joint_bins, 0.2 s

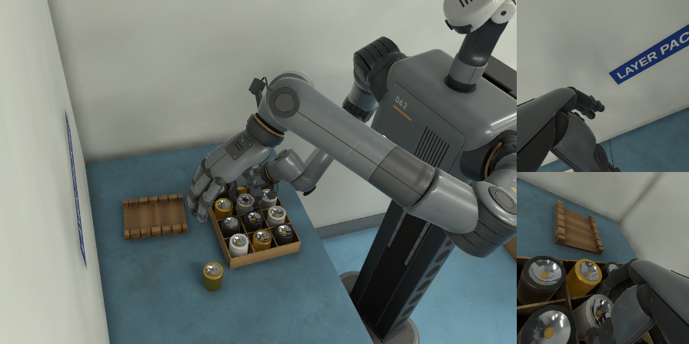R joints -27 24 -25 120 -27 -82 86, 356 -311 70, 0 -1 -100, 54 -84 1, 46, tips 17 15 124, 26 77 124, 6 77 124, -14 43 57. L joints 101 42 -64 74 -107 87 -127, 620 -19 534, 0 0 -100, -100 0 0, 96, tips 17 13 122, 29 -106 123, 6 -107 125, -18 -107 121. Torso joints 786. Base. Camera 928 469 1186, -43 -55 -71, -84 53 9

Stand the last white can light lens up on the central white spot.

128 128 128 128 128 128 128 131 127 118 129 128 135 129 128 135 129 128 127 128 128 128 128 128 128 128 128 255 128 128 128 128 128 128 128 128 128 128 128 128 128 128 128 128
